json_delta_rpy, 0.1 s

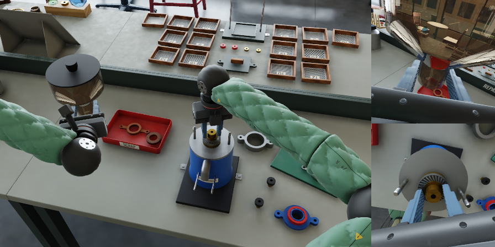R 814 -144 211, 0 0 -100, 47 -88 0, 35. L 668 180 371, 86 48 -16, 49 -87 0, 47. Base. Camera 103 -318 1016, 65 24 -72, 31 -95 -4

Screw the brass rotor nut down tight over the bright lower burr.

{"right": {"rotation": {"roll": 0.0, "pitch": 0.0, "yaw": -3.0}, "grip": 0.00}, "left": {"grip": 0.34}}
